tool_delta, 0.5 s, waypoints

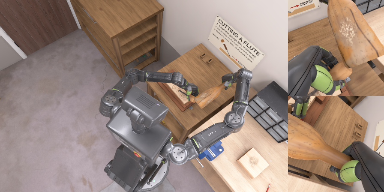R 511 1230 618, 19 95 -26, -42 32 85, 0, tips 13 51 119, 21 43 121, 3 47 122, -13 47 122, -27 48 108. L 299 1303 582, 12 89 -44, -88 -12 -47, 32, tips 14 -21 125, 20 -69 125, 4 -68 125, -12 -64 121, -27 -65 109. Base. Camera 2278, -2 91 42, 100 2 0

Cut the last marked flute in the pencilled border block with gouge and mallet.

R488423483507503477501t511531480i497474481m503491495l501499500 L503500501500501500485t502461485i500521494m500511496r500504498l500500500 B500500500
